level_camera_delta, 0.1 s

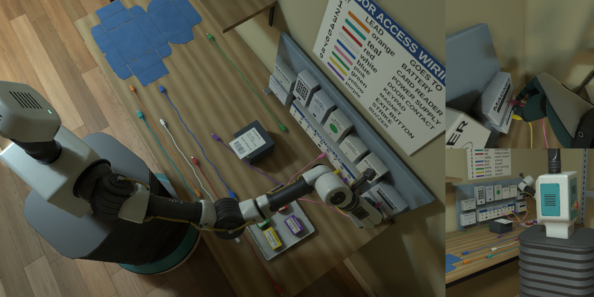R 426 1053 201, 54 78 32, 51 1 -86, 2, tips 15 34 124, 16 57 125, 6 45 62, -10 43 56, -22 42 51. Base. Camera 1216, -4 93 36, 100 5 0

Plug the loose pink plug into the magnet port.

R504500504501502501498t504519493i504481492m500500500r500500500l500500500 B500500500
